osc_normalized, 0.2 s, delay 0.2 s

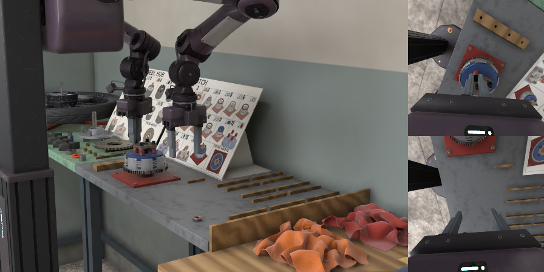R 288 -125 131, 0 0 -100, 100 0 0, 66. L 266 127 122, -2 0 -100, 93 37 -1, 9. Base. Camera -521 -1466 508, 53 82 -21, 84 -54 0

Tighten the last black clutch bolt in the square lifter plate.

[0.000, 0.000, 0.000, 0.000, 0.000, 0.000, -0.20, 0.000, 0.005, 0.000, -0.020, 0.007, -0.698, 1.00, 0.000, 0.000, 0.000]
